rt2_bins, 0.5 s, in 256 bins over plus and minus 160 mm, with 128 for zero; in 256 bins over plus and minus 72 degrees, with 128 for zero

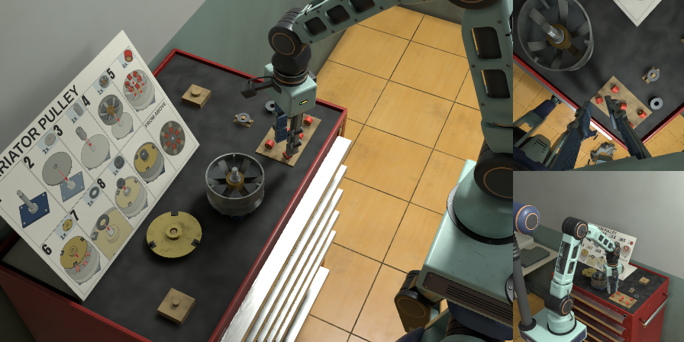R 443 -9 68, 0 0 -100, 85 -53 0, 32. Base. Camera 89 809 1085, 29 -55 -78, -89 -46 0

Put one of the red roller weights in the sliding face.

0 131 122 128 129 128 108 211 128 128 128
